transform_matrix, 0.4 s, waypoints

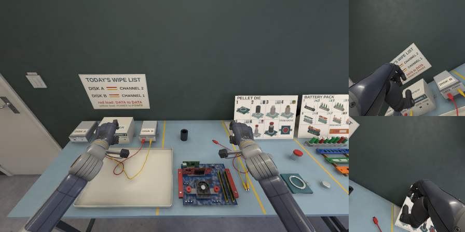R 563 -269 241, 67 -6 -74, 74 -7 67, 13, tips 17 27 106, 17 67 108, 7 43 74, -10 40 66, -21 39 59. L 562 270 243, 67 6 -74, -74 -7 -67, 15, tips 17 -25 106, 17 -69 107, 6 -43 75, -10 -40 66, -21 -39 60. Base. Head 0 37. Camera 119 -2 683, 79 0 -61, 0 -100 0
right matrix: 0.087 0.739 0.668 0.563 0.996 -0.066 -0.057 -0.269 0.002 0.670 -0.742 0.241; gripper: 0.013; thumb: 0.017 0.027 0.106; index: 0.017 0.067 0.108; middle: 0.007 0.043 0.074; ring: -0.010 0.040 0.066; little: -0.021 0.039 0.059
left matrix: 0.088 -0.740 0.667 0.562 -0.996 -0.065 0.059 0.270 0.000 -0.669 -0.743 0.243; gripper: 0.015; thumb: 0.017 -0.025 0.106; index: 0.017 -0.069 0.107; middle: 0.006 -0.043 0.075; ring: -0.010 -0.040 0.066; little: -0.021 -0.039 0.060
base: 0.000 0.000 0.000
head: 0.002 0.651

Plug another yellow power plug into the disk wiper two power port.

right matrix: 0.088 0.739 0.667 0.564 0.996 -0.065 -0.058 -0.269 0.001 0.670 -0.742 0.241; index: 0.016 0.067 0.108
left matrix: 0.088 -0.740 0.666 0.562 -0.996 -0.066 0.058 0.270 0.002 -0.669 -0.743 0.243; gripper: 0.016; ring: -0.010 -0.040 0.067
base: -0.005 -0.077 -0.002
